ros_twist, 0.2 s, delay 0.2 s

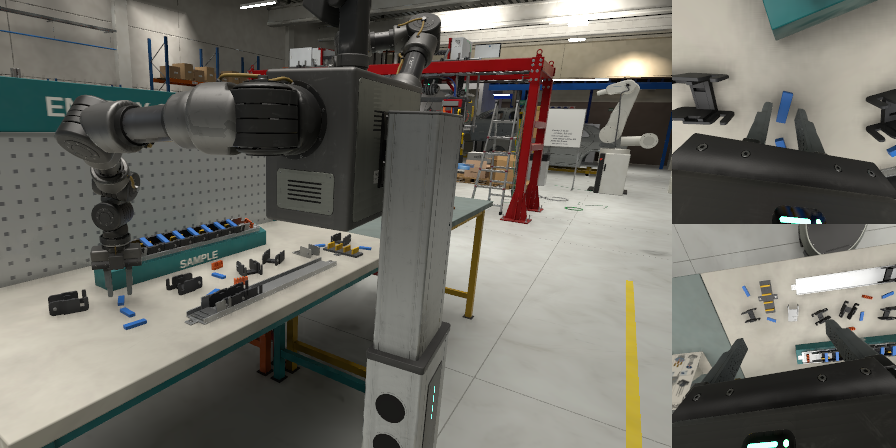R 326 -490 444, 0 0 -100, 0 100 0, 110. L 617 152 33, 6 -4 -100, -61 -79 0, 33. Base. Camera -346 802 476, 45 -86 -23, -88 -47 4

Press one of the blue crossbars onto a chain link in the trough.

right_twist: {linear: {x: 0.000, y: 0.000, z: 0.000}, angular: {x: 0.00, y: 0.00, z: 0.00}}
right_gripper: {position: 0.110}
left_twist: {linear: {x: 0.001, y: -0.002, z: -0.026}, angular: {x: 0.00, y: 0.00, z: 0.00}}
left_gripper: {position: 0.033}
cmd_vel: {linear: {x: 0.000, y: 0.000}, angular: {z: 0.00}}
